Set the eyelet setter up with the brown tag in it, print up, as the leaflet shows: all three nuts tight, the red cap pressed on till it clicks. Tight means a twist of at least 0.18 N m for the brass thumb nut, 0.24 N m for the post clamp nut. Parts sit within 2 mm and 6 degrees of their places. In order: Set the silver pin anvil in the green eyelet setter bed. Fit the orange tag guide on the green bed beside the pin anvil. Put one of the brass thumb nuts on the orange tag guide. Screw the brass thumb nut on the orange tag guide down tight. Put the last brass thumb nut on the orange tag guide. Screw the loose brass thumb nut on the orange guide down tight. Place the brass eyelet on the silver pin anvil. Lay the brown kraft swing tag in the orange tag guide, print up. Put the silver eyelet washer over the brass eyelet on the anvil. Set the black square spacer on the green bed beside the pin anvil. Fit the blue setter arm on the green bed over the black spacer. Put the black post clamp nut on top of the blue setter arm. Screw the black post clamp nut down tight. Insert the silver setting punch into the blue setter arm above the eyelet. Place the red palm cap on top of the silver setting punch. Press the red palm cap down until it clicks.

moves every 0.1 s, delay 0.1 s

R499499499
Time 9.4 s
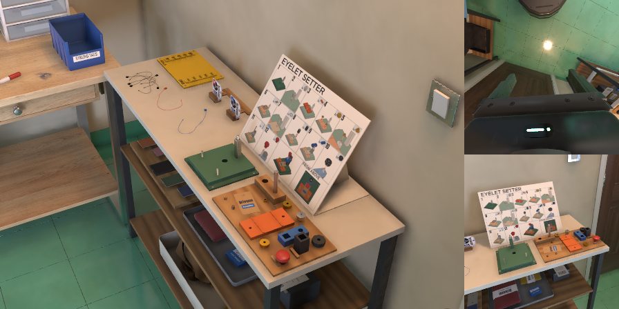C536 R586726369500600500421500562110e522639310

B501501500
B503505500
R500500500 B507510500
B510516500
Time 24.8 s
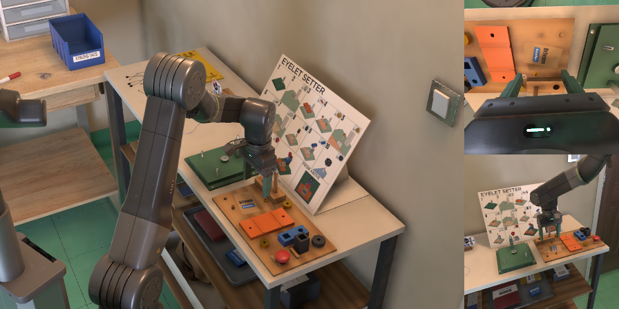C536 R518769578500600500448500585080e471653522

R522504458499505500500
R516506467500504500500
R510508479
R505507490
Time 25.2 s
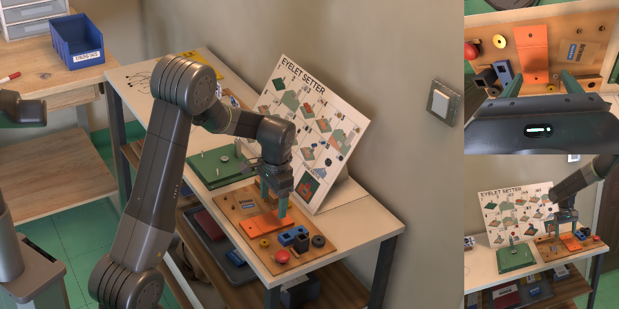C536 R527771560499600500454499589080e476651514

R501504496
hold
hold
hold
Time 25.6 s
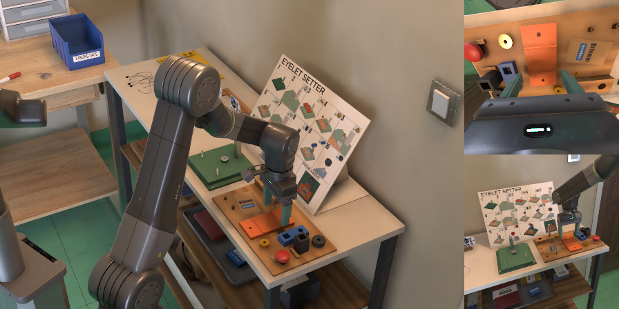C536 R529774558500600500455500589080e477651514

hold
hold
R499499500
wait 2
R499500499
hold
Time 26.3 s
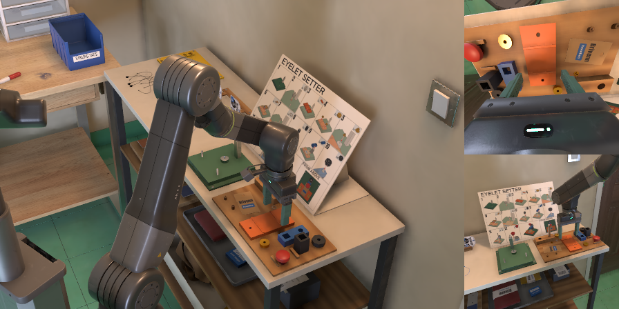C536 R529773558500600500455500589080e477651514

R499501499
R499507499
R499515499
R499516500
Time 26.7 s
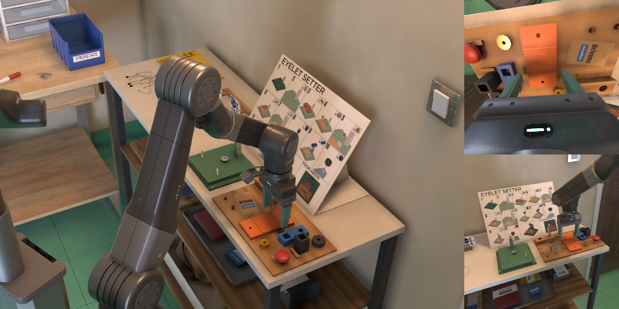C536 R528776558499600500455500589080e478652515

R499512500
R499505499
hold
hold
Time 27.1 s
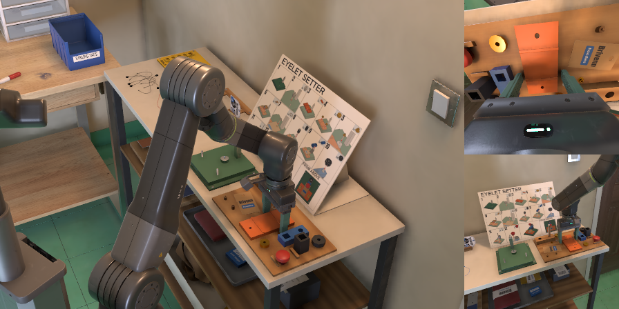C536 R528780558500600500455500589080e480654518

R500500499500500499474
hold
hold
hold
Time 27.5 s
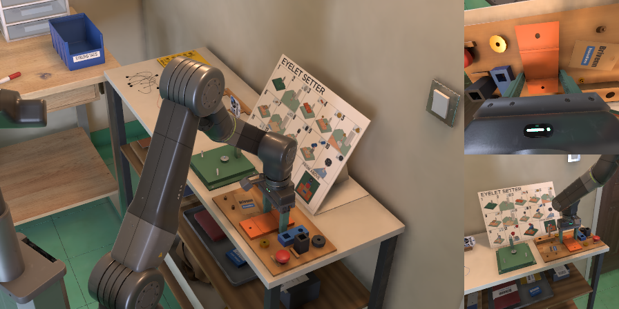C536 R528781558500600500455500589066e479654518

hold
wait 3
R499490500
R499479500500501500500
R499468500500503500500
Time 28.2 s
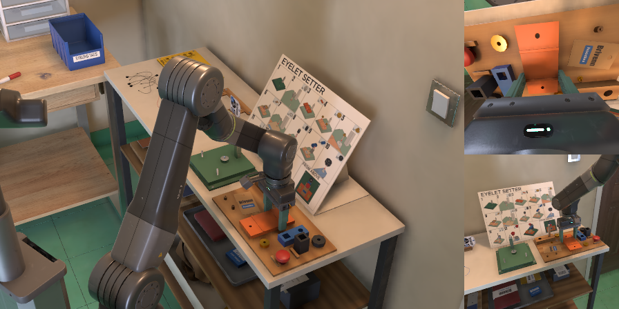C536 R528778558500600500455500589066e479653517

R498461501500505501500
R495462505500510501500
R492469509500515500500
R488476514500517500500
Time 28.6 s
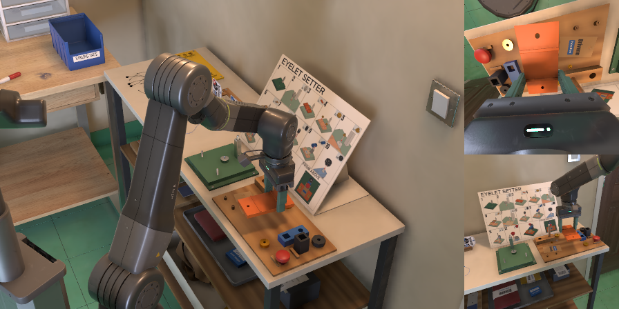C536 R527762560500600500466500594066e473648510

R485482517500518500500
R483489520500519500500
R482495521500518500500
R481499522500518500500
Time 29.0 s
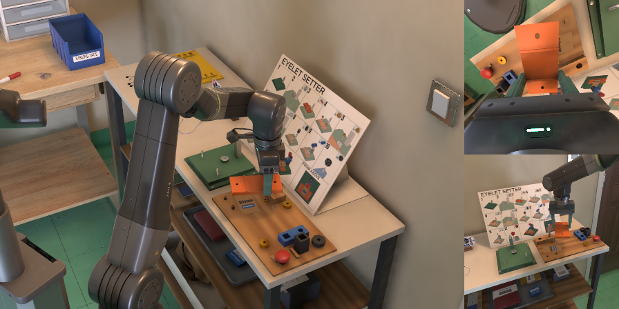C536 R520756568500600500493500600066e469647510

R481502522500518500500
R481503522500518500500
R482503522501518500500
R481503522501518500500
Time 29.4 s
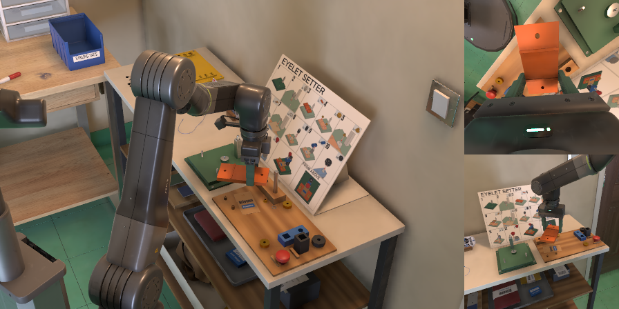C536 R512757578500600499521501598066e466648515

R481503522500518501500
R482504522500519501500
R482504522501519500500
R481503522501518500500
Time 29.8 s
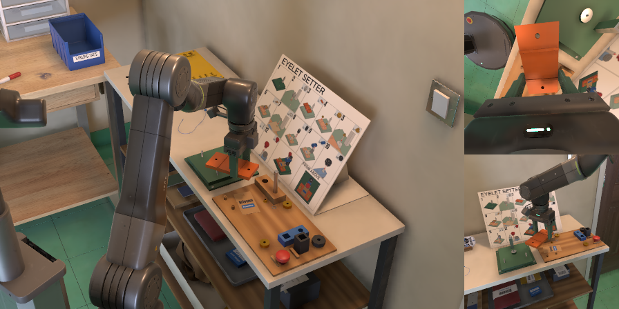C536 R504759589500600499548501588066e464651521

R481502522500518500500
R482503522500518500500
R482504521501518500500
R482504521501518500500
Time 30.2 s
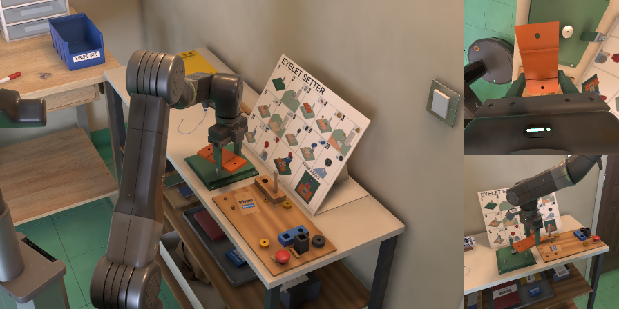C536 R496761599500600499570501571066e461654527

R482506521500518500500
R482510521500516500500
R483514520501512500500
R489516513501507500500
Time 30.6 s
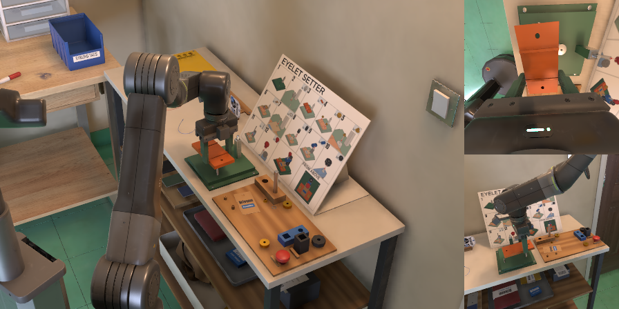C536 R488765609500600499586500551066e458658534

R496516504
R499510500
hold
hold
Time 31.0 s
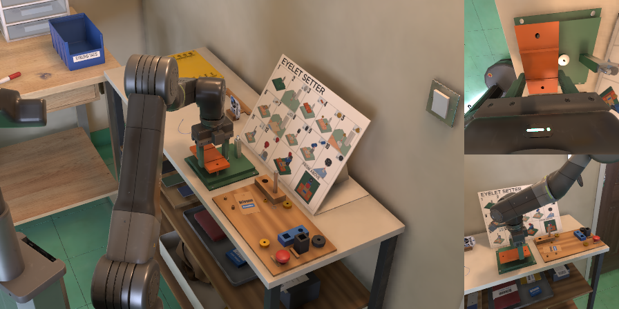C536 R486771611500600500588500548066e457662539

hold
hold
hold
R501498498
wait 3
R501500498
R501501498
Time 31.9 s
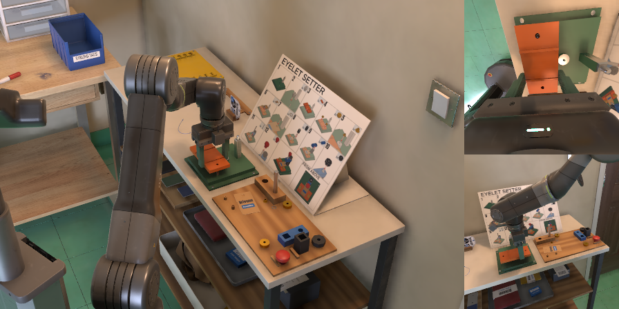C536 R486771611500600500588500548066e457662539

R501503498
R500505499
R500508499
R500512498
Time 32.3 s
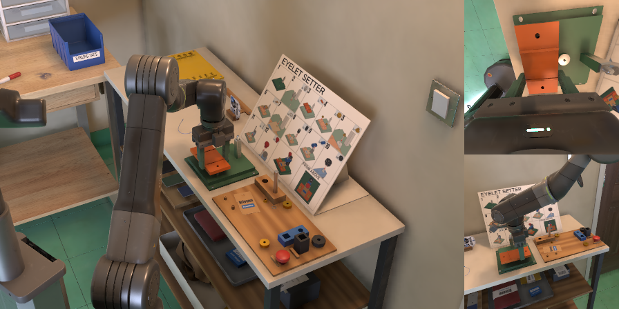C536 R486772611500600500588500548066e457662539

R500510499
R500507499
R500503499
hold
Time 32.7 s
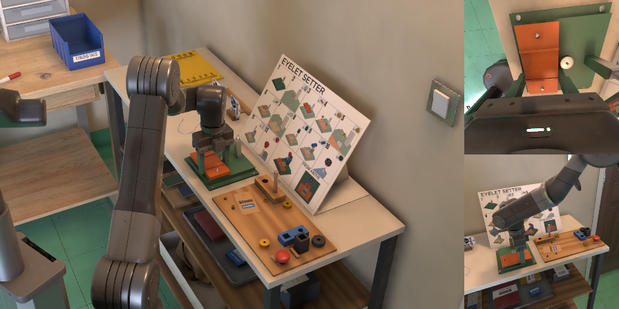C536 R486777611500600500588500548066e458664541

hold
R501499498500500500510
R501499499500500500506
hold
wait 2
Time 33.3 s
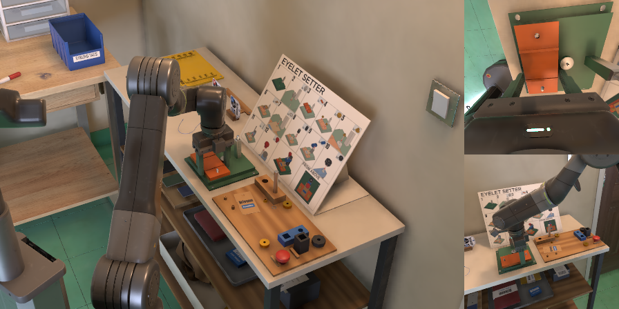C536 R486778611500600500588500548076e458664542

hold
R500495498
R500488498
R502484494
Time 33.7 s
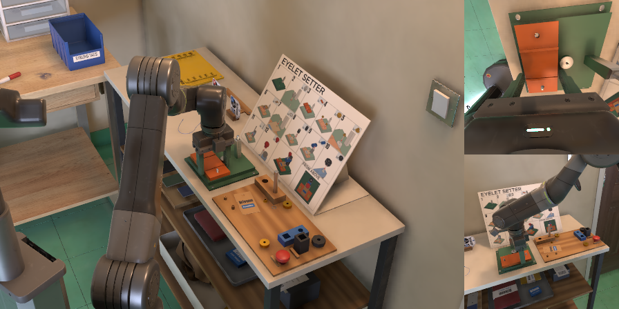C536 R486776611500600499588500548072e458664541

R506485486500499500500
R511489474500495500500
R516492463500491500500
R520495456500488500500
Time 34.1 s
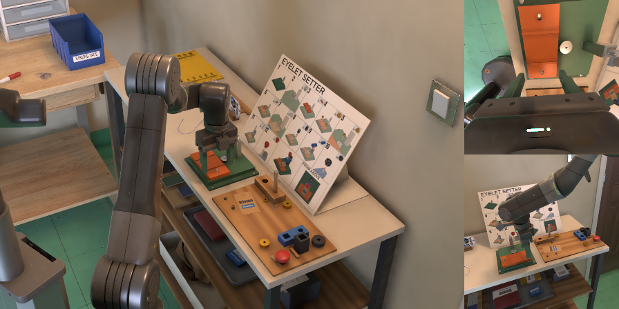C536 R490771603500600500585500552072e458659535

R521498454500486500500
R521499453500485500500
R521499453500486500500
R521499453500486500500
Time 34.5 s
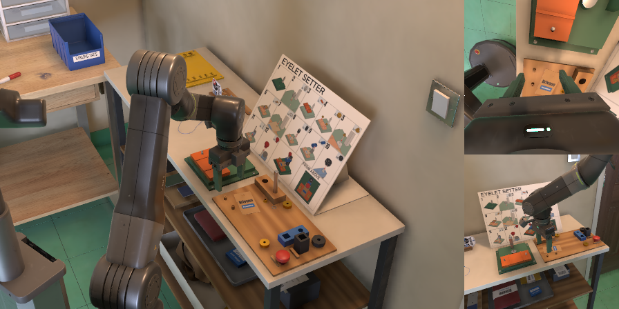C536 R499770583500600500572500569072e462652524

R520500454500486500500
R520500454499486500500
R521499453499485500500
R521499453500485500467
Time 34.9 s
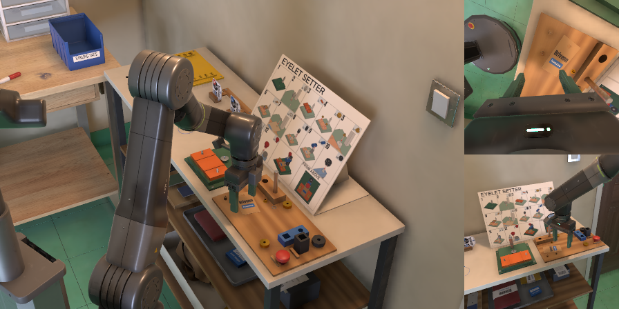C536 R508770563500600500555500583072e465647513

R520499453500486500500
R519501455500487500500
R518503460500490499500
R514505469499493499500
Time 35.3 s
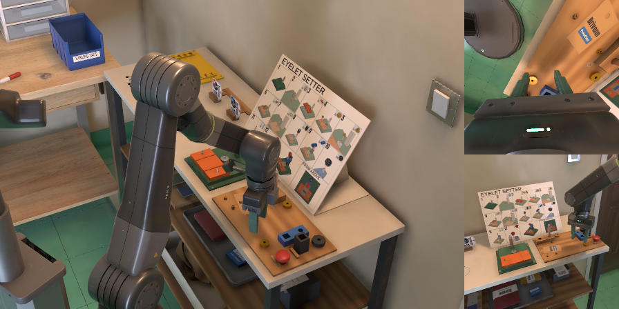C536 R517771543499600501537499593041e468644504

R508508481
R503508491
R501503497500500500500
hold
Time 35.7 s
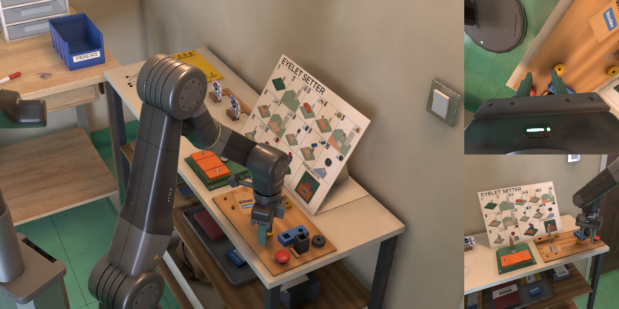C536 R521774536500600500533500594039e471644502

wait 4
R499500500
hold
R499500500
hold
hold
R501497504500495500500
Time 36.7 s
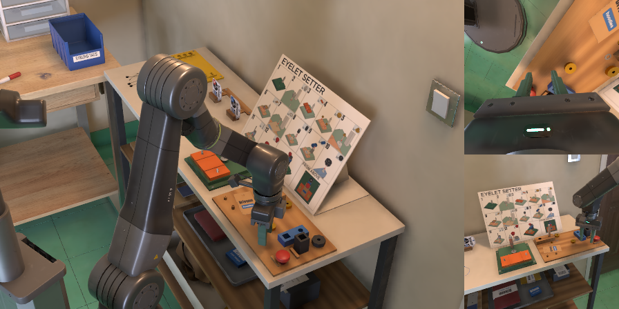C536 R521774536500600500533500594039e471644502

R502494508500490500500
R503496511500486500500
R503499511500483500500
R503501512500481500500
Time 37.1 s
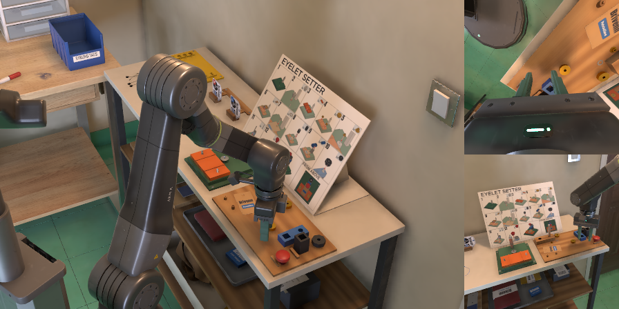C536 R522772539500600500520500598039e472645503

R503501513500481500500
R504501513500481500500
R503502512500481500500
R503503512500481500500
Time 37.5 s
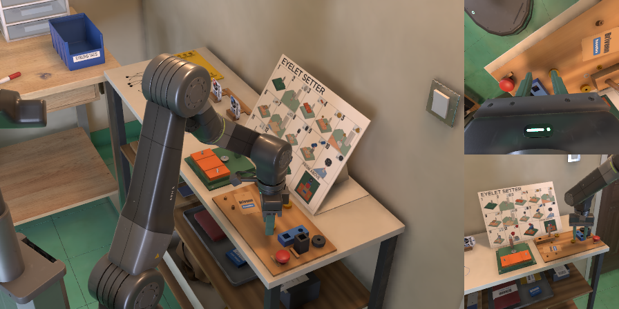C536 R523773545500600500491500600039e473647507

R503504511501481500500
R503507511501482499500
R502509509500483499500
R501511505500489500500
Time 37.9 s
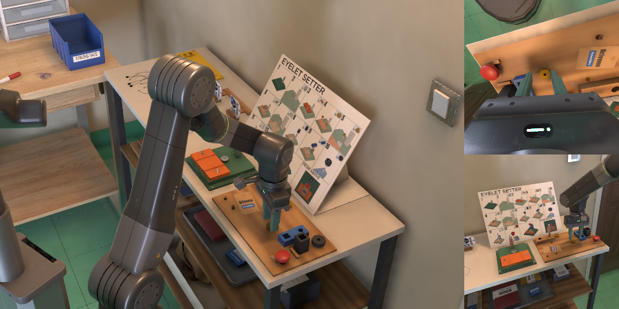C536 R525775550500600500463500593039e475649511

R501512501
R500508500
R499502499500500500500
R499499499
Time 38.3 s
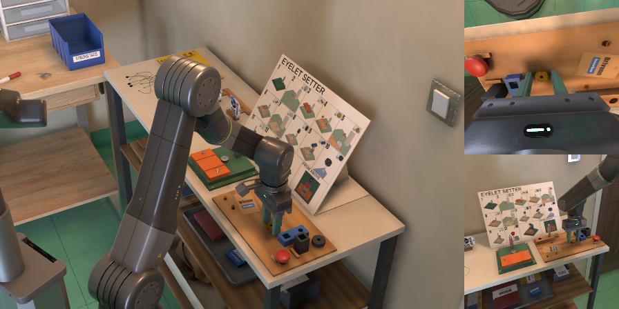C536 R525780552500600500454500589039e478651514

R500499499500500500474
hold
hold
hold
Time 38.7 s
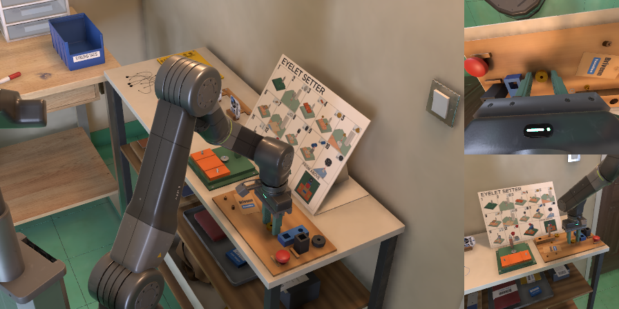C536 R525780552500600500454500589039e478651514

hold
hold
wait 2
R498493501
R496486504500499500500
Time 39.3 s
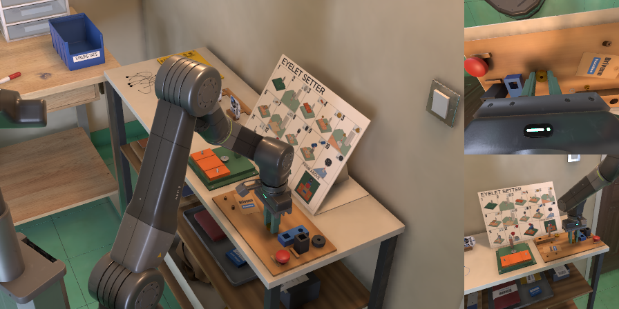C536 R525780552500600500454500589023e478651514

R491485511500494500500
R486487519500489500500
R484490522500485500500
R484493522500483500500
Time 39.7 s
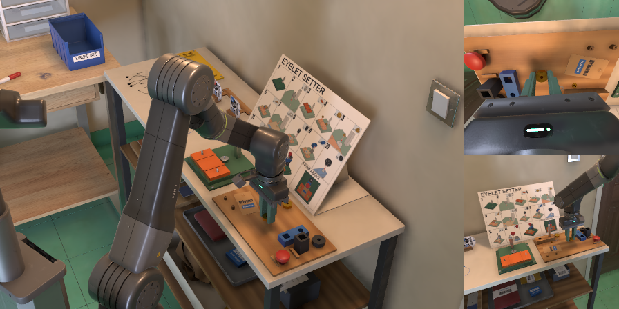C536 R522775557500600500446500584023e474650514

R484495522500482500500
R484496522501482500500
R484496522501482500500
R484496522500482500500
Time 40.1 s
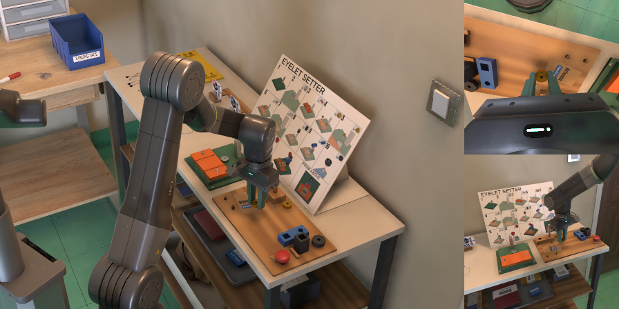C536 R515772567500600500426500567023e470650517

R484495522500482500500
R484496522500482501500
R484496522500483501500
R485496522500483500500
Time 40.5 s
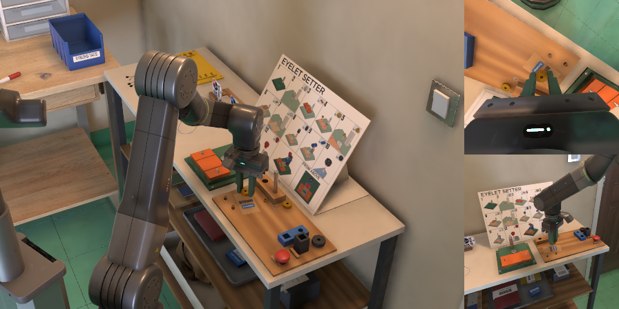C536 R508771577500600499410500544023e467651521

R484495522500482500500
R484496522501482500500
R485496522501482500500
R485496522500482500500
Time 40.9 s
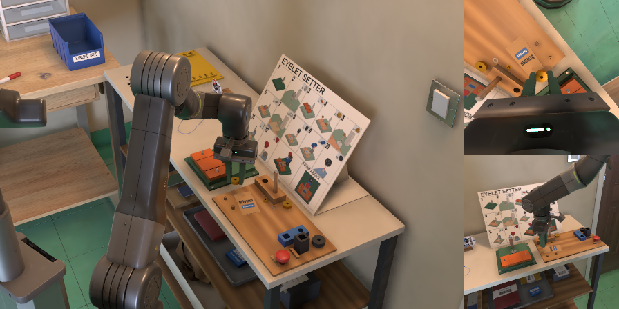C536 R501769587500600499402500518023e463653525

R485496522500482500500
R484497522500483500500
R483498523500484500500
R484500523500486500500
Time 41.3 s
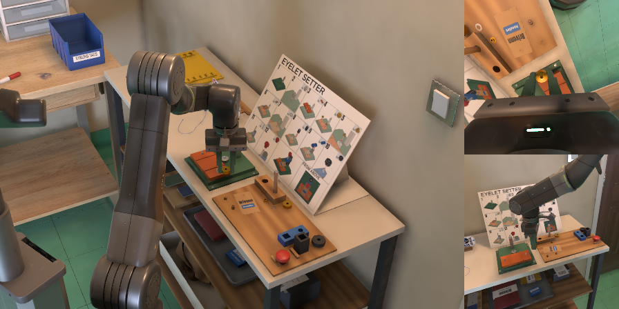C536 R494768598500600499400500491023e460656530

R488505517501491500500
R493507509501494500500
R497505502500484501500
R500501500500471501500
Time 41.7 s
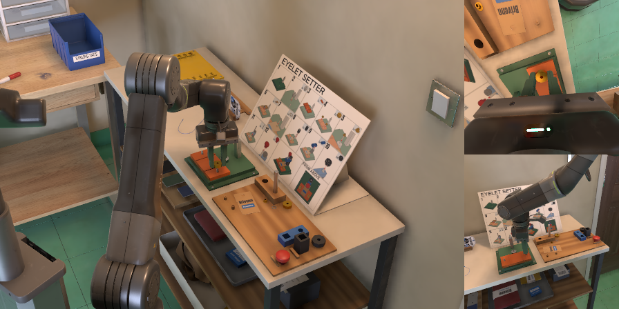C536 R489770605501600499403500475023e458659535

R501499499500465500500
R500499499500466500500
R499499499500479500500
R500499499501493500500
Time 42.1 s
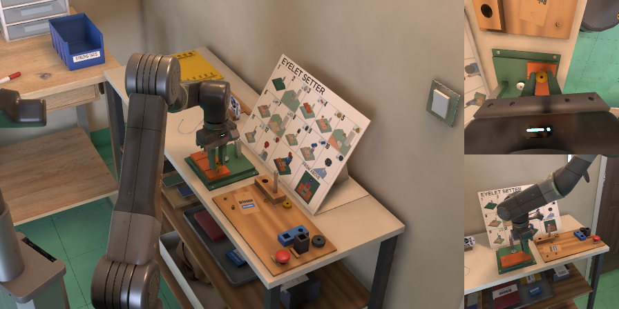C536 R489770606500600499426499433023e458660536

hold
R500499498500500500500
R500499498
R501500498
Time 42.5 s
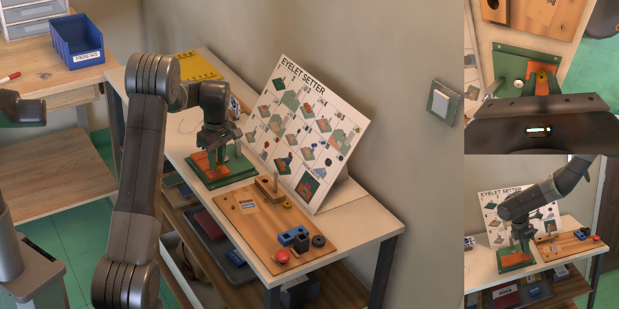C536 R489770606500600499430500428023e458659536

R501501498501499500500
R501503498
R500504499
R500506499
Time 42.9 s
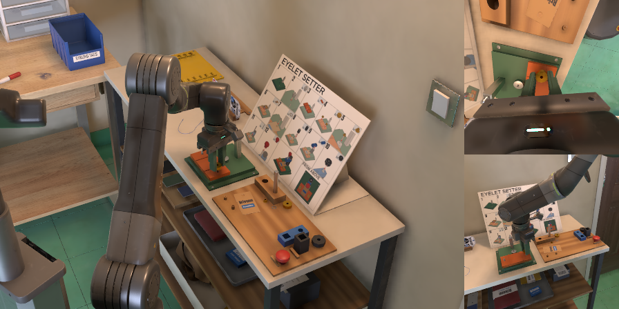C536 R489772605500600500431500428023e458659536

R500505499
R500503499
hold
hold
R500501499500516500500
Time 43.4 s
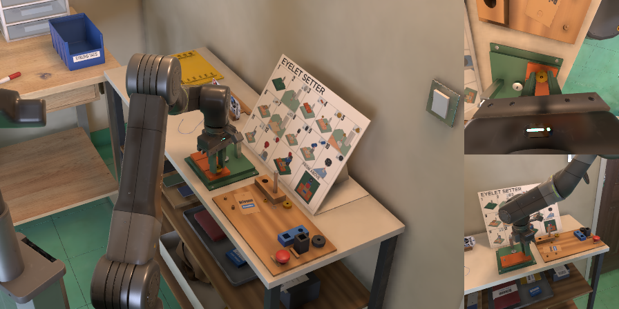C536 R489773605500600500431500428023e459660537

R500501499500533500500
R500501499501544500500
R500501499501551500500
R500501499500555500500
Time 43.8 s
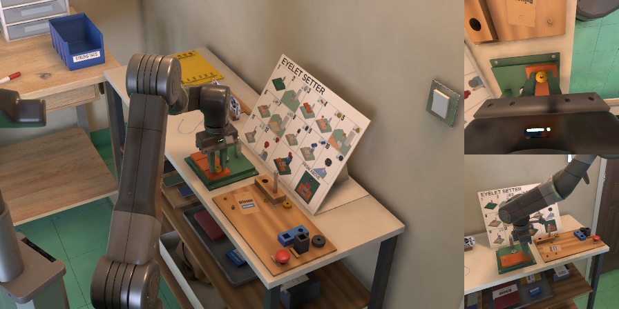C536 R489773605500600500408500462023e459660537

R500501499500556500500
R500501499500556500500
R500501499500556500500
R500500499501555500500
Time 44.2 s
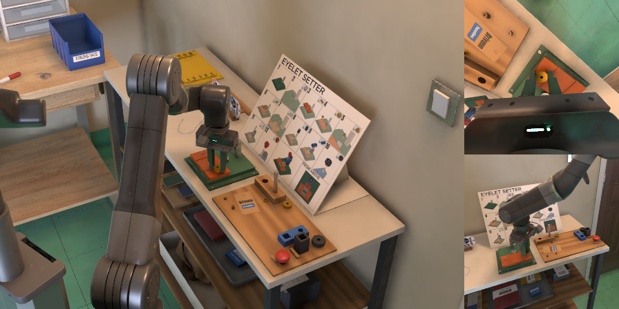C536 R489773605500600500410500543023e459660537

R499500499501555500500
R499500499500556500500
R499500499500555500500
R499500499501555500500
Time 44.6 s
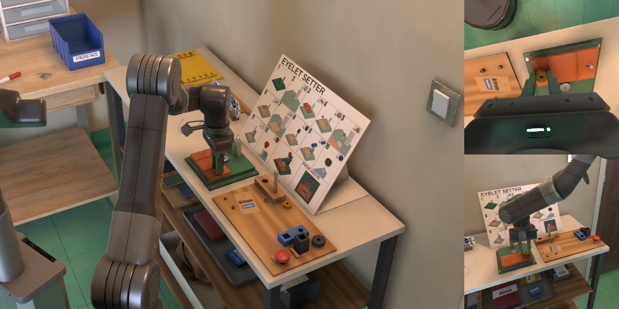C536 R489773605500600500471500596023e459660537

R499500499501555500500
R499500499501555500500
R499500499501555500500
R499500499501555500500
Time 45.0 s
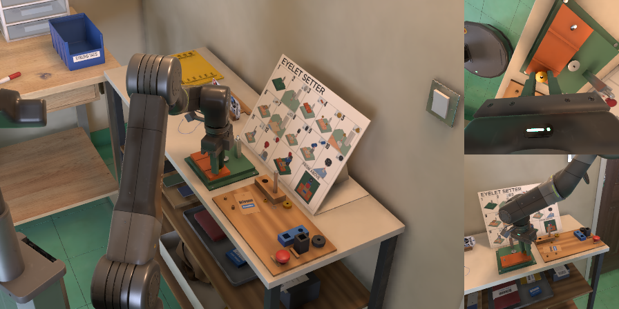C536 R489773605500600500552500585023e459660537

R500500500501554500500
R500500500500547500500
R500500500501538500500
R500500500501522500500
